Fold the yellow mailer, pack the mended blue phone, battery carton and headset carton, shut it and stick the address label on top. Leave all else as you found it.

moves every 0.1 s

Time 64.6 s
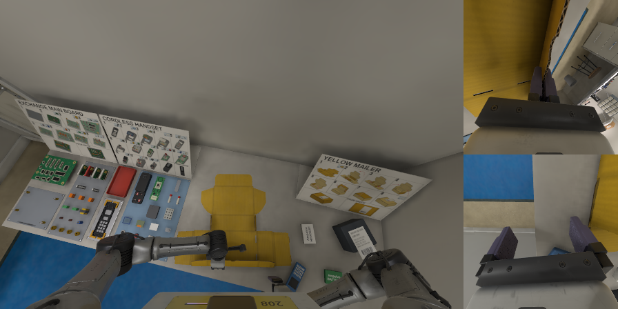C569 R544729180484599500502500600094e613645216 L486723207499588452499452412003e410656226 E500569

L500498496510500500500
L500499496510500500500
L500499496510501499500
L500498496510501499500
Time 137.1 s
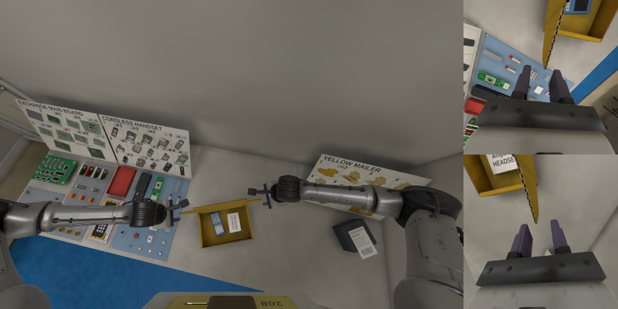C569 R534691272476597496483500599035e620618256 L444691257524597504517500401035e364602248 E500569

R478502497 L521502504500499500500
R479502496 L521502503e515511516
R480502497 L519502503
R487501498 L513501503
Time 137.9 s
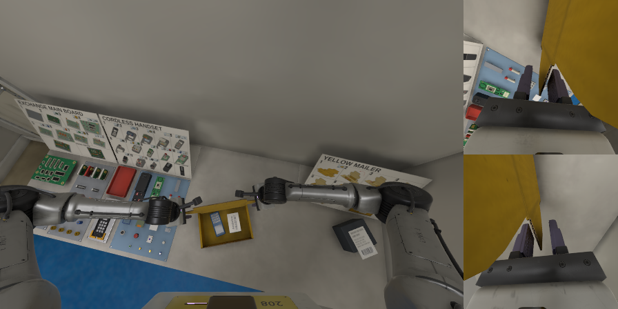C569 R524692271476597496483500599030e613624260 L453692259524597504518500402030e371608254 E500569

hold
hold
hold
hold
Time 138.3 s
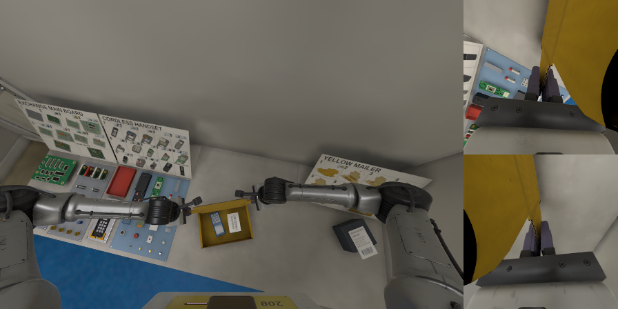C569 R524692271476597496483500599003e613624260 L454692259524597504518500402005e371608255 E500569

hold
hold
R500500500501502500500 L500500500500499500500
R501500498501508500500 L500500498500492500500
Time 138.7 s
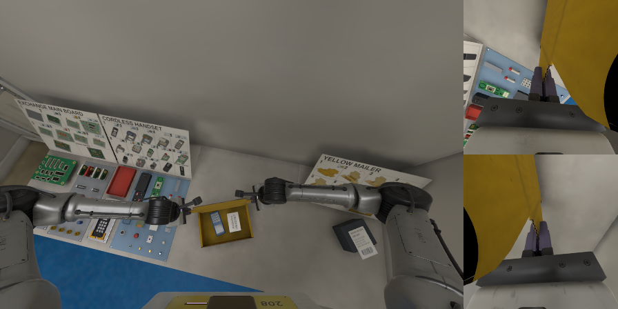C569 R524692271476597497485500599002e613624260 L454692259524597505519500402002e371608254 E500569

R501500495500515500500 L501500495500485500500
R501500493500519500500 L502500493500481500500
R500500493500520500500e502507489 L502500493500481500500
R500500493500519500500 L502500494500481500500
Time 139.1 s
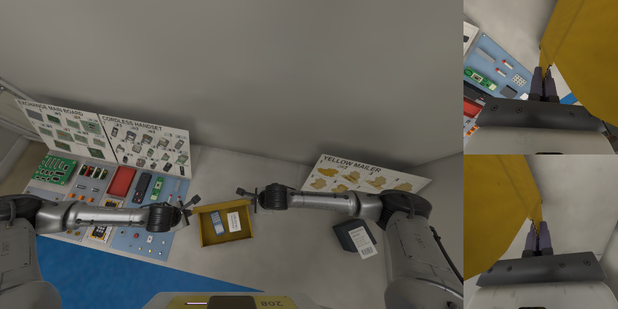C569 R524692268476597503511500599002e614627255 L454692256522597511544500410002e370612250 E500569

R499500494500519500500 L503500494500480500500
R499500494500520500500 L503500494500480500500
R498500493500520500500 L504500494500480500500
R498500494500520500500 L504501495500480500500
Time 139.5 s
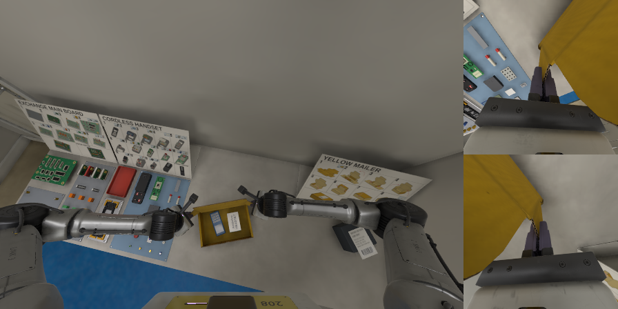C569 R524692265477597510538500592002e614631250 L456692254518597517567500426002e371617245 E500569

R497500494500520500500 L504501495500481500500e505512495
R497500495500520500500 L504500495500481500500
R497500495500519500500 L505500496499480500500
R497500494499519500500 L506500496499480500500
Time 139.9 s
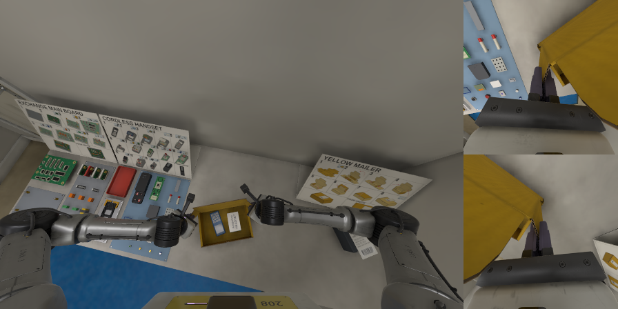C569 R522692263481597515562500579002e612636245 L458692252513597521585500447002e373623243 E500569

R496500495500520500500 L506500497500481500500
R495500496500520500500 L505500497500481500500
R495500496500520500500 L506501497500480500500
R495500496500520500500e489511492 L506500498500480500500
